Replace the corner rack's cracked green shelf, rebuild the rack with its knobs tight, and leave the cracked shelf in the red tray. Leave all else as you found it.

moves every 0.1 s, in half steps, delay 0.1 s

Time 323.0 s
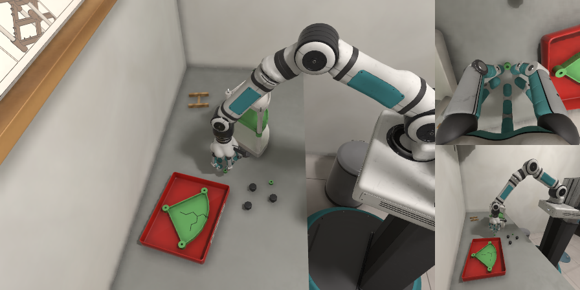C550 R490765447500600500400500498030t500477646i521493646m513518646r486519646l479493646e552624428

R501544502
R503538501
R503526501
R503514501
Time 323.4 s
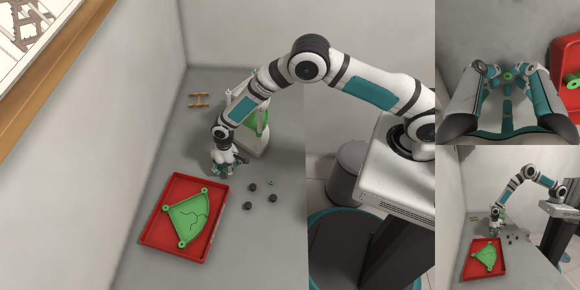C550 R490775447500600500400500498030t500477646i521493646m513518646r486519646l479493646e549631429

hold
hold
Rt500502500i497501500m498498500r502498500l502501500
Rt500506500i494502500m496495500r504495500l506502500
Rt500509500i491503500m494493500r505493500l509503500
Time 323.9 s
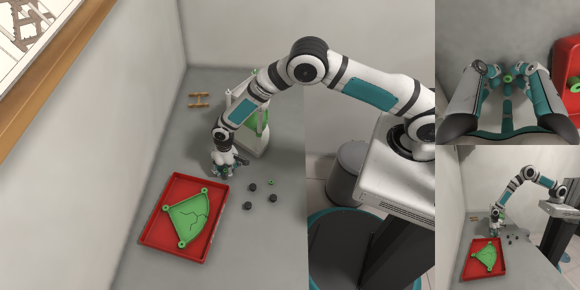C550 R490777447500600500400500498030t500477646i521493646m513518646r487518646l479493646e549633429

Rt500509500i496501500m497497500r502496500l504502500
Rt500504500i496501500m497496500r503496500l504502500
Rt500499500i499500500m499499500r501499500l501501500
Rt500503498i494502497m496494497r504494497l507502497
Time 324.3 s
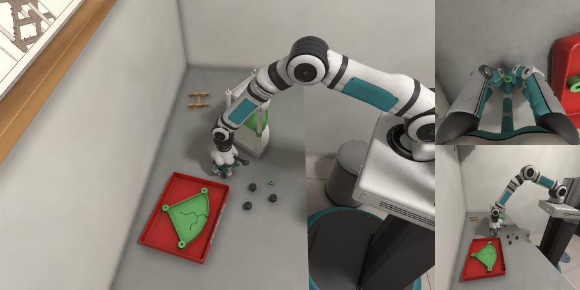C550 R490777447500600500400500498016t500485647i515495647m509513647r490514647l485495647e549633429

Rt500508495i489504493m493490493r507490493l512504493
Rt500511494i486505491m491488491r509488491l515505491
hold
Rt500509495
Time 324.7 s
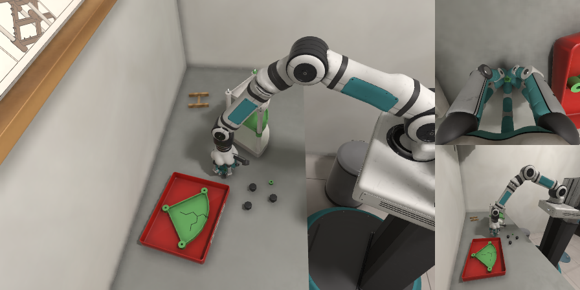C550 R490777447500600500400500498013t500486646i513495646m508511646r492512646l487496646e549633429

Rr507489492l513504492
Ri488505493
hold
hold
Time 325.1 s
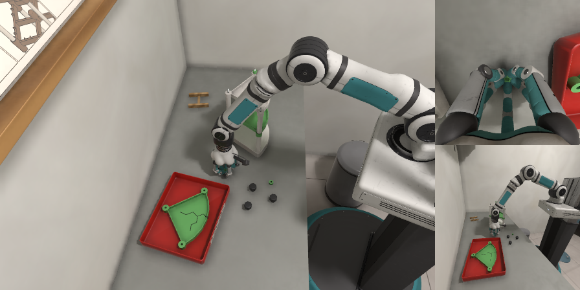C550 R490777447500600500400500498013t500486646i513495645m508511646r492512645l487496646e549633429

R502488499
R502474499
R503450501
R503430501
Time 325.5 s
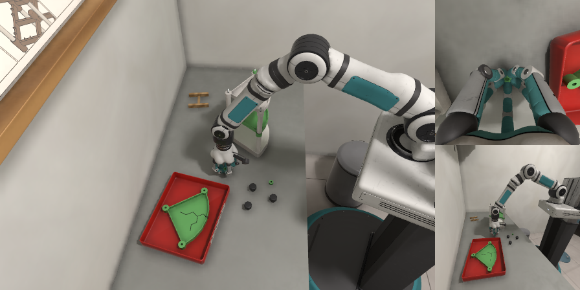C550 R490774447500600500400500498013t500486646i513495646m508511646r492512645l487496646e549631429

R502402504i488506493r506488493l514503492
R503382505
R502372508
R503372510
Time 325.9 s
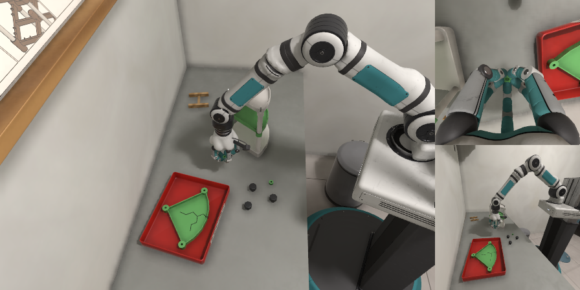C550 R490752448500600500400500498013t500486646i513496646m508512646r491512646l487495646e556617427

R504372516
R504376525
R506388551
R510402579i488504493m494488493r508489493l513505492
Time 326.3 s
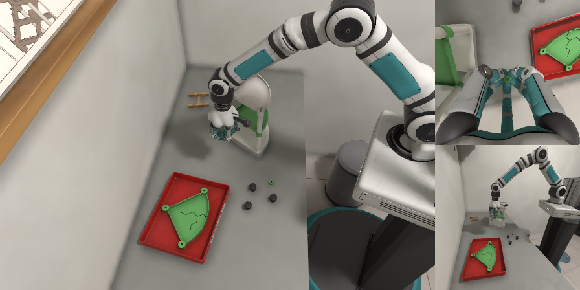C550 R490728451499600500400500497013t500486646i513496646m507512646r491511646l487494646e567602425

R512414595
R512420600
R512428604i488503493m494487492l513506492
R513440606
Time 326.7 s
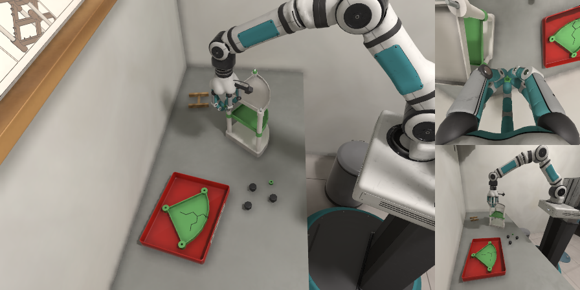C550 R493706473500600500400500498013t500486646i513496646m508512646r491512646l487495646e574598431

R513458597
R511470585
R508480563
R505488545i488506493l514503492
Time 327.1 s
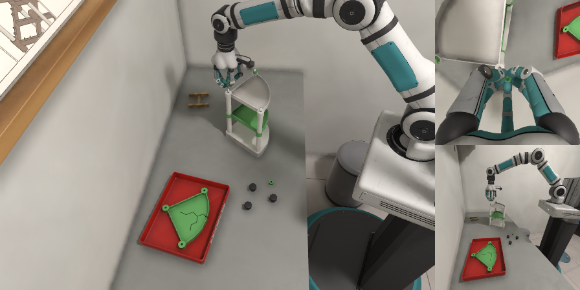C550 R495698493500600500400500497013t500486646i513495646m509511646r491512646l487496646e575600439

R505494522
R504498507
hold
hold
hold
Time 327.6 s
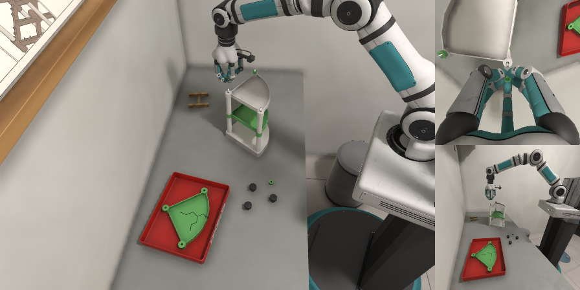C550 R496697497500600500400500497013t500486646i513495646m509511646r492512646l487496646e575602442

Rm492489492
hold
hold
R503518501
R503538501
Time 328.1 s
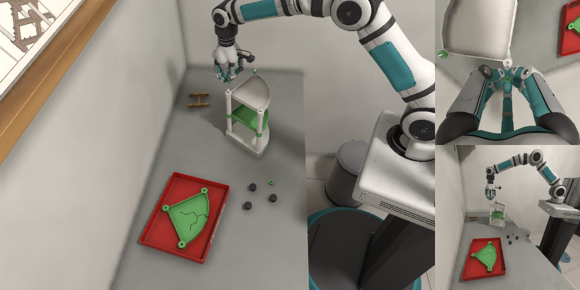C550 R496697497500600500400500497013t500486646i513495646m508511646r492512646l487495646e575602441

R502542499
R502534499
R502524499
R503514501
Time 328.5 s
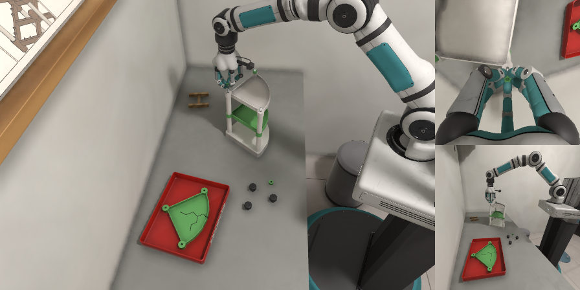C550 R495705497500600500400500497013t500486646i513495646m508511646r492512646l487495646e573605443

R503510501
R504508500
hold
R502500499
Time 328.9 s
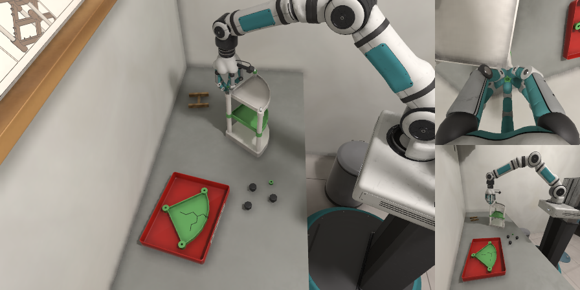C550 R495708497500600500400500498013t500486646i513495646m508511646r492512646l487495646e573606443

Ri488507492r506488492l514502492
hold
R503500501
R503508501
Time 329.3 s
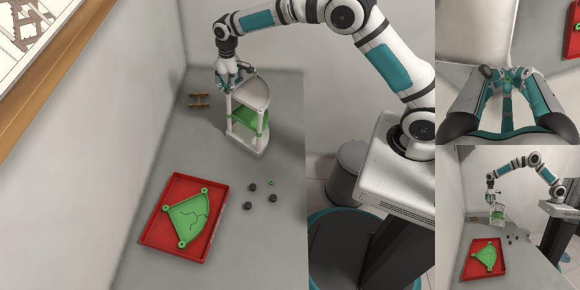C550 R495709497500600500400500498013t500486646i513496646m508511646r491512646l487495646e572606443

R503516501i488504493l513505492
R503516501
R503512501t500510495m495487493r508490493l512507492
R502506499
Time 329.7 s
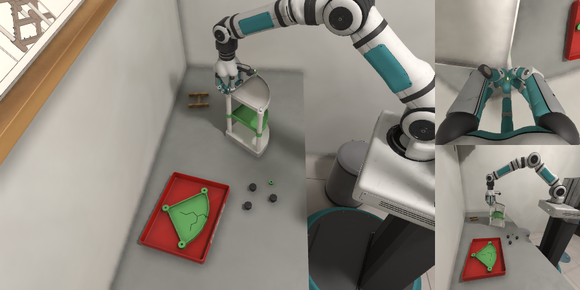C550 R495712497500600500400500498013t500486646i513497646m507512646r490511645l487494646e572607444

hold
hold
Ri488503493m495487492l513506492
Rt500507496i490502495m497490495r506492495l510505494
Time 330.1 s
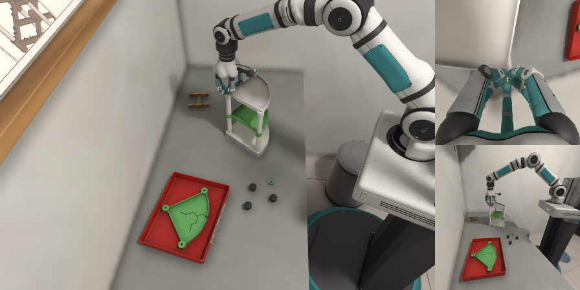C550 R495712497500600500400500498012t500486646i513496646m507512646r491511646l487495646e572607444

Rt500503498i497501498m499497498r502497498l503502498
Rt500499500i500501500m500501500r499500500l500499500
Ri501500500l500499500
Rt500499500i501500500m500501500r500500499l500499500
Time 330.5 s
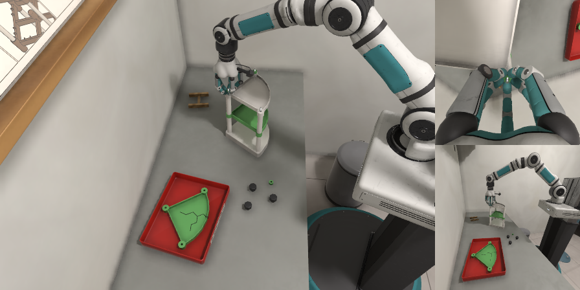C550 R495712497500600500400500498014t500485646i513496646m508512646r491512646l486495646e572607444

Rt500499500i502500500r500501500l499500500
R503496501t500497500i504499500m502502500r499502500l497499500
R503474501t500494500i508498500m505505500r496506500l493499499
R504448498i507498501l494499500
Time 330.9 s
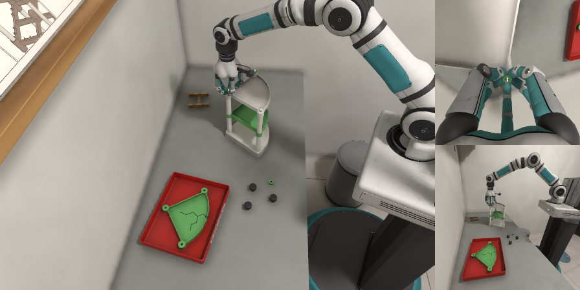C550 R495712497500600500400500497018t500483646i515495646m508514646r489514646l484494646e572607444

R512438485r498504500
R525446466i502499501r500501501
R543462436m501501501r500500501
R559480410t500499500
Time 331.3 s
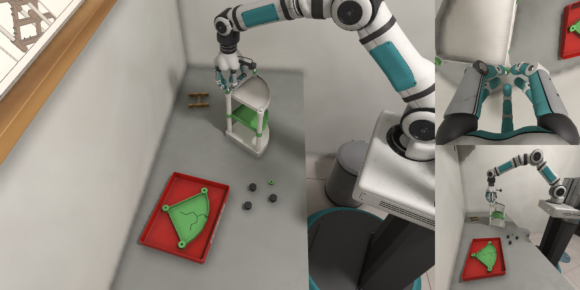C550 R498701494500600500400500498029t500478646i522493646m513518646r486519646l479493646e576600440

R567492395
R568500394
R568504397
R568508397
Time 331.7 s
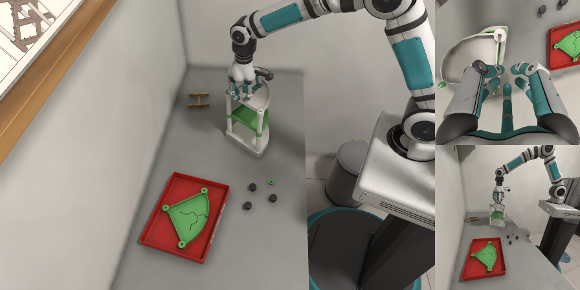C550 R509699475499600501400500498030t500477646i522493647m513519647r486518647l479493646e588587427

R568518397
R566530402
R560552412
R553574420
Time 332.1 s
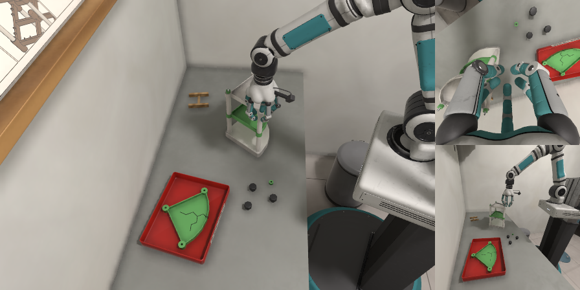C550 R524704450500600501400500498030t500477646i522493647m513519647r486518647l479493646e599579417

R545590431
R538598444
R528608463
R516618483
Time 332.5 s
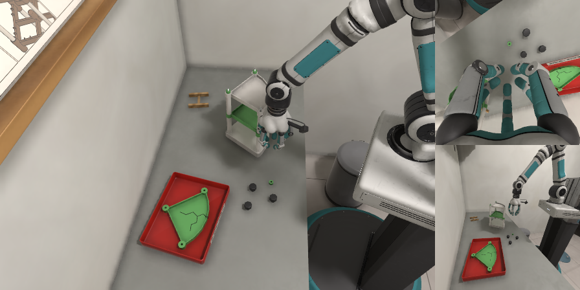C550 R534722434500600500400500498030t500477646i522493647m513519647r486518647l479493646e595581415

R508620494
R504616498
R503602501
R503584501
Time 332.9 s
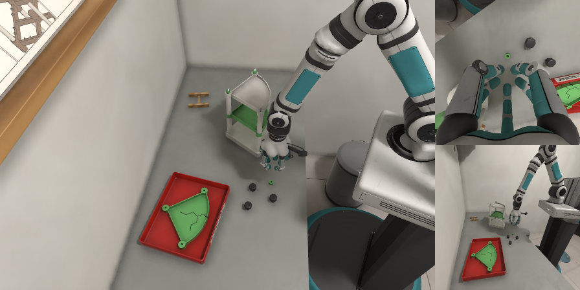C550 R536749431501600500400501498030t500477646i522493647m513519647r486518647l479493646e575593420

R503560501
R503540501
R503520501
R503506501
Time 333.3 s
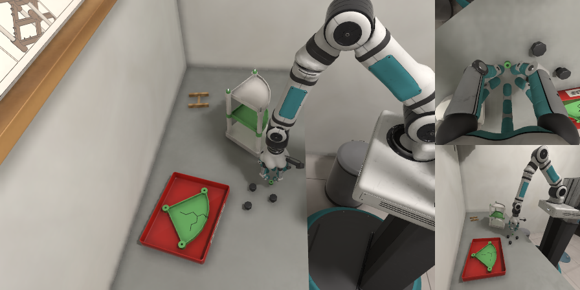C550 R536763431500600500400500498030t500477646i522493647m513519647r486518647l479493646e565603423

hold
hold
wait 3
R501516502
R501536502
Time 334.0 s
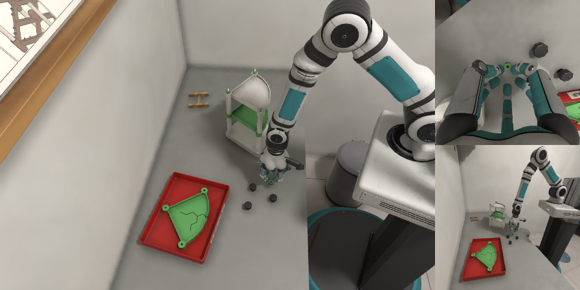C550 R536764431500600500400500498030t500477646i522493647m513519647r486518647l479493646e564604423

R500546500
R502546499
R503538501
R503526501
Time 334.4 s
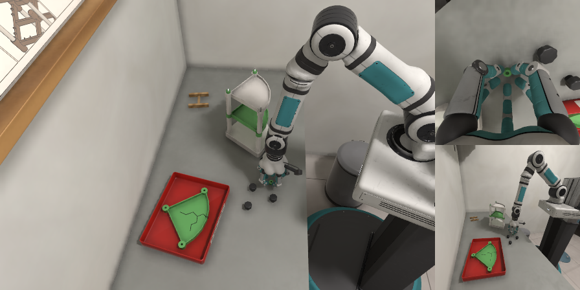C550 R535773431500600500400500498030t500477646i522493647m513519647r486518647l479493646e559612425

R503512501
hold
Rr500501500
hold
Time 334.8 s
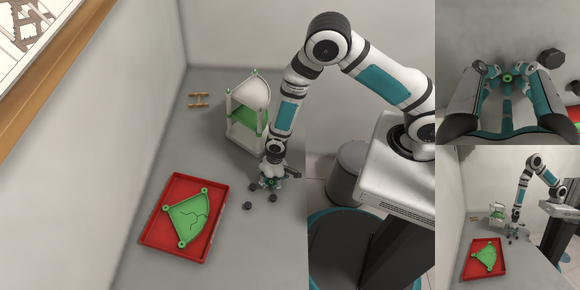C550 R535777432500600500400500498030t500477646i521493646m513519647r486518647l479493646e557615425

Rt500501500i499500500m499499500r501499500l501501500
Rt500504500i495501500m497496500r503496500l504502500
Rt500508500i492502500m495493500r505493500l507503500
Rt500510500i496502500m497496500r503496500l507502500
Rt500504500i495502500m497496500r503496500
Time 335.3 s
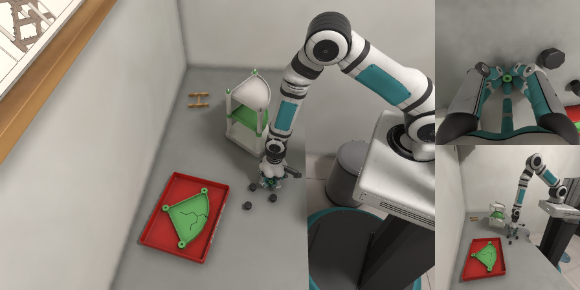C550 R535777432500600500400500498019t500483646i517494647m510514647r489514647l483495647e557615425

Rt500502500l503501500
Rt500503498i494502497m496494497r504494497l505502497
Rt500507495i490503493m493490493r507491493l510504493
Rt500510494i487505491m491487491r510488491l514505491
Ri488504492r509489491l512504492
